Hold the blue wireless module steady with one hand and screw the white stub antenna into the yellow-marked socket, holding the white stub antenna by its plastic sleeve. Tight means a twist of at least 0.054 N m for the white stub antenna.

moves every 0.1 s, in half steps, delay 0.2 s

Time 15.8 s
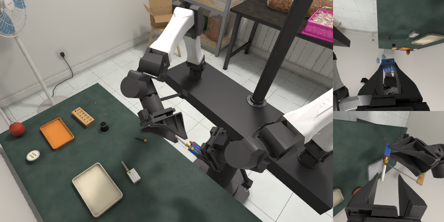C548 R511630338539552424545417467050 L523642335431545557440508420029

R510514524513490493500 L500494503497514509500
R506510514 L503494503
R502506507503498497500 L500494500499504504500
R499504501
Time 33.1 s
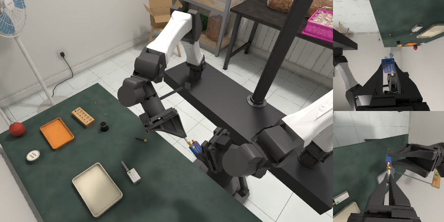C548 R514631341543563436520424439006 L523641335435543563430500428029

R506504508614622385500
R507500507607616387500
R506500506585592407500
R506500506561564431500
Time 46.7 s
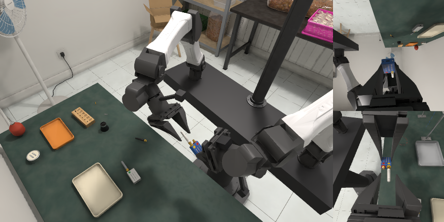C548 R515633343548574454426507433036 L524642336436543563429499429029

R462442536468464525500
R442410572454448539500
R424392607447442546500 L494500497499498499500
R431408628454442544500 L476524488493488485500
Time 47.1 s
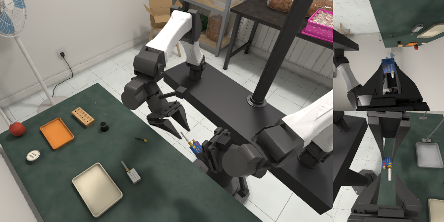C548 R513630344548574453429501429036 L524642336436543563429499429029

R457432631462446539500 L453554477487474468500
R490446605472454529500 L424592460475456448500
L403626450465442433500
R517466537483476512500 L397650442455432423500
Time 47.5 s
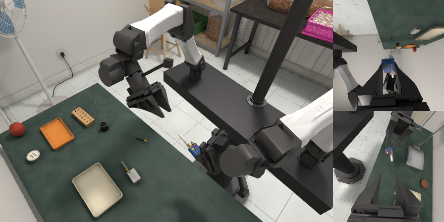C548 R500621358543574449446476419036 L521644334436547560432501427029

R516484515492486506500 L404658435449426423500
R510492507 L423648430451428430500
L447632434457436441500
R507492504 L474612449470454459500
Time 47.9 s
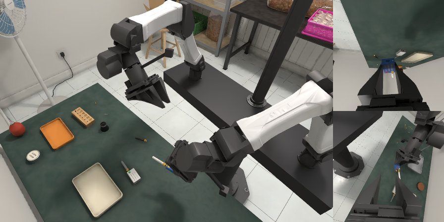C548 R500619363544575450457469415036 L504661330442573536451504413029

L492596468483472475500
L508580483
L510566493
L506556497
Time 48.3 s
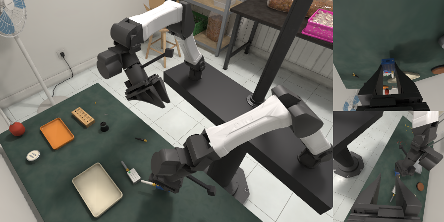C548 R500620364544575450457469415036 L499677323452586514470499405029

L507556498500498497500
L508554500
L508548500
hold
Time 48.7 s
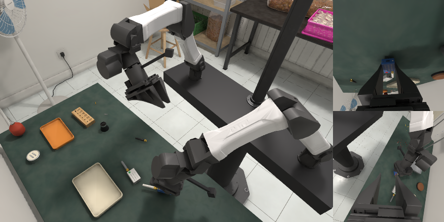C548 R500620364544575450457469415036 L499681323453587513471499404029

L506532500
L503522497497496497500
L504514493
L504512493496496496500
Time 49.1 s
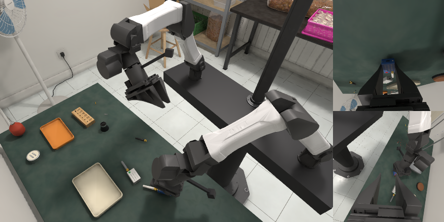C548 R500620364544575450457469415036 L499683323452587513471499404029

hold
hold
L504512493497496497521
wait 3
L503502497
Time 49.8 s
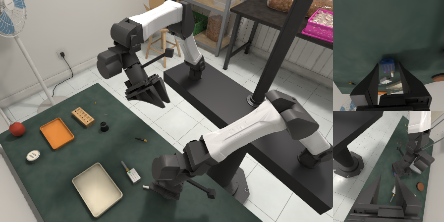C548 R500620364544575450457469415036 L499683322452587512472498404050

L499460499497498500500
L497406497496498504500
L503352489494500506500
L507304482
L507290487497504514500
L507310498502506513500
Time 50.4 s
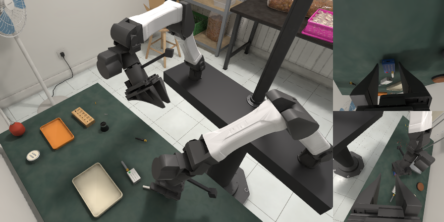C548 R500620364544575450457469415036 L501681322455588512472499404050

L516368504504506507500
L523436505
L528494505507502490500
L527522504504500487500
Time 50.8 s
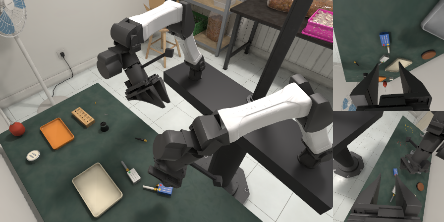C548 R500620364544575450457469415036 L499654321447584511471494404050

L518522501
hold
hold
hold
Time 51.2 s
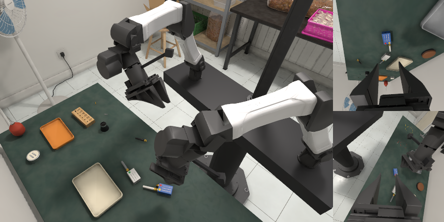C548 R500620364544575450457469415036 L501653322449585513471497404050

L508512497501498496500
hold
hold
hold
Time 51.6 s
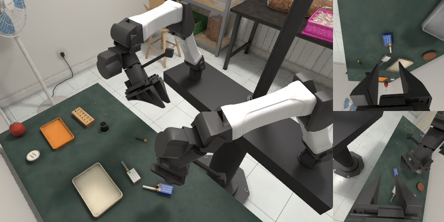C548 R500620364544575450457469415036 L501654322450586513471497404050

hold
hold
hold
hold
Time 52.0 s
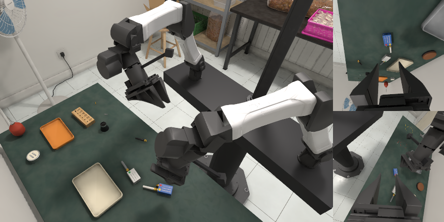C548 R500620364544575450457469415036 L501654322450586513471497404050

hold
hold
hold
hold
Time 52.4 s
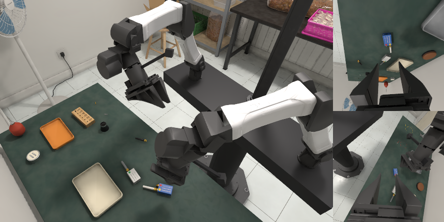C548 R500620364544575450457469415036 L501654322450586513471497404050

done
